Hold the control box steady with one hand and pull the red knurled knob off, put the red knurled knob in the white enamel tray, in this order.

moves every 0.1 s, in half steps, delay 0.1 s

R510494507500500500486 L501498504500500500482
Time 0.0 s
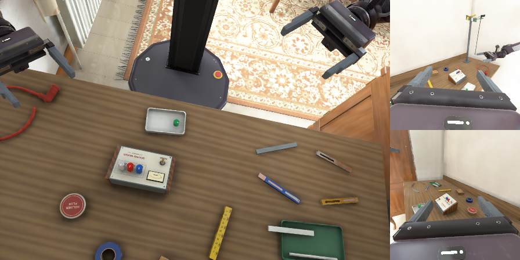C568 R444634318570509429431482430110e431583420 L568606331418507443444507582110e653533403

R524498504499500501500 L489508503504500499500
R525502497500502508473 L473516490511496500463
R533508490501502518500 L455526474520492500500
R543512486503502528479 L438536466528490497463
R545514483504502533500 L427540463534490497500
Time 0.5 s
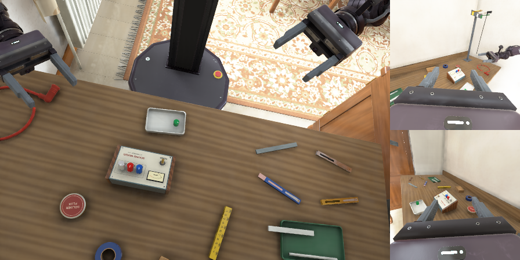C568 R450637316567519429434473430069e437587427 L558611326421516441440495580063e652541405

R547514482507500533486 L424540463534490497474
R548512481508500531500 L424542460535490496500
R547512479508500531486 L424542460535490496477
R547510479510498533500 L424542463535490496500
R547510479512498533486 L424542463535490496477
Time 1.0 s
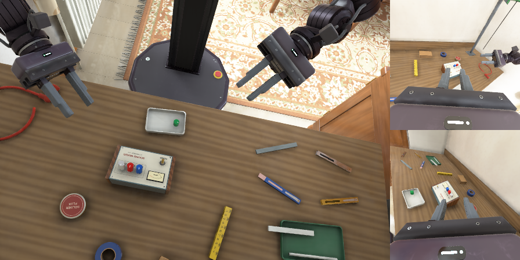C568 R462640310559541431443460428042e443589431 L539621315426535442433474569018e644557403

R547510479514496531500 L424542463534488497500
R547510479512494530500 L425544464535488499500
R547508479514494528500 L425546464537490497500
R545510478515494530500 L425546464535490496500
R544510476515492530500 L428550467534488497500
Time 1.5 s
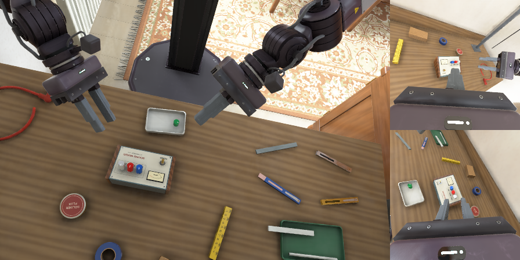C568 R475642303547565441460456420028e446590426 L518633303433554450426454549000e625575392

R541514476517490528500 L431554467534488497500
R538518476515490527500 L435558471534490497500
R534522475515490527500 L439562473534490497500
R523524480514492523500 L455560483528490497500
R510522487511494517500 L473550493523492497500
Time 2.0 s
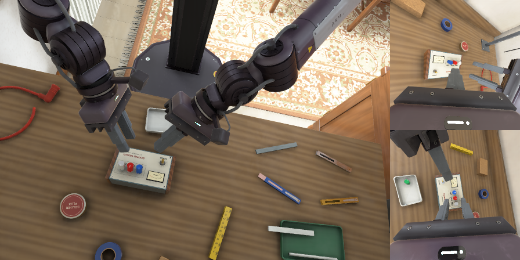C568 R486647294532584455479460411028e450588410 L499649293438570464422443525000e599582377

R503516497506496511500 L489534500514496497500
L499512504
hold
hold
L496494501
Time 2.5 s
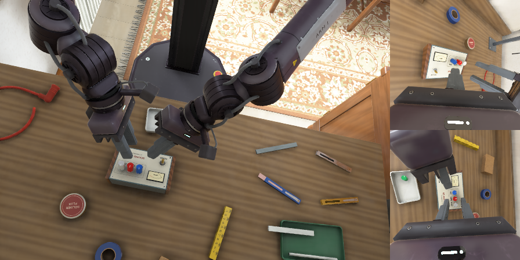C568 R486650293527587459484462409028e451587404 L497656293441574468420443517000e590582373

R501508501 L494510500
R501516499 L492526500
R503526497 L487534501497500503500
R503530494500500500500 L480532503496502504500
R504530493 L480520505496502504500
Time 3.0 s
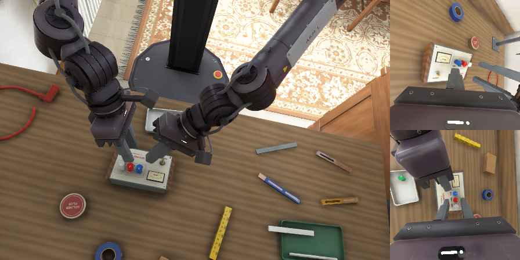C568 R487655291527587460484463409028e452586402 L496666292440574468420442517000e584582372

R506526492 L479502507496502507500
R506514489497498500500 L476490507496504507500
R506502489 L472486508
L469492508496506504500
R503500492 L467498510
